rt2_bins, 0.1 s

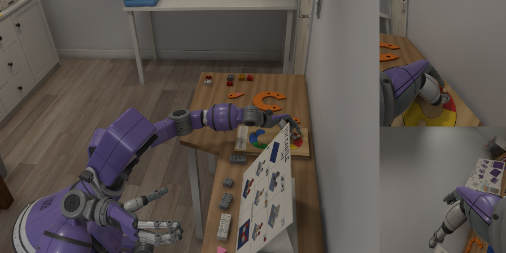R 414 -306 415, 94 34 2, 34 -94 8, 96, tips 15 -12 123, 21 106 124, 4 106 125, -13 107 122. L 835 402 44, 69 -39 -61, -50 -87 -1, 15, tips 15 -25 124, 15 -68 125, 7 -43 73, -10 -40 65. Base. Camera 541 -840 1048, -10 79 -60, 100 6 -8

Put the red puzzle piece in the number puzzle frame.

0 128 128 128 128 128 128 0 128 128 128 128 128 128 128 128 128 128 128 128 122 126 141 128 128 128 187 128 132 128 128 123 128 128 128 128 128 128 128 128 128 128
